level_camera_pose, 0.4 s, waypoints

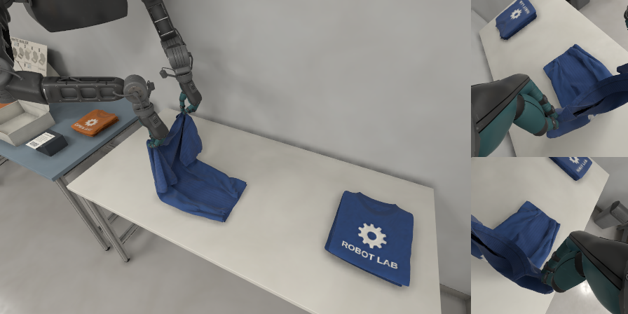R -306 626 754, -42 88 21, 79 47 -39, 0, tips 17 41 123, 22 51 126, 3 46 125, -12 46 122. L -213 611 930, -41 89 20, -80 -46 39, 0, tips 16 -37 125, 22 -49 125, 4 -47 125, -13 -47 122. Base. Camera 1745, 0 69 73, 100 0 0
R424656438458588521579547461000t500500500i500500500m500500500r500500500 L447653482459589520420454539000t500500500i500500500m500500500r500500500 B500500500

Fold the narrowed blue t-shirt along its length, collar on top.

R419656441458588521579547461000t504532482i496475487m502490494 L442653485t504462480i496524488m501511494 B517506500
